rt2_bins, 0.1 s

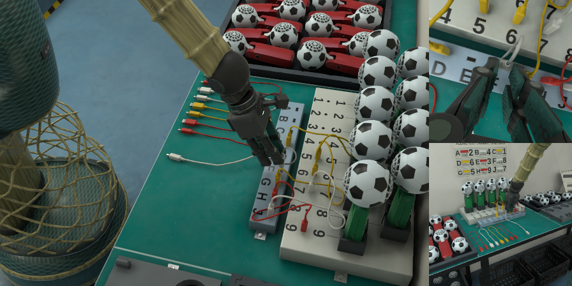R 825 -344 86, 40 -8 -91, -19 -98 0, 17. Camera 798 -1071 889, -9 68 -73, 100 8 -5

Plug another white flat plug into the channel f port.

0 128 130 125 128 128 128 235
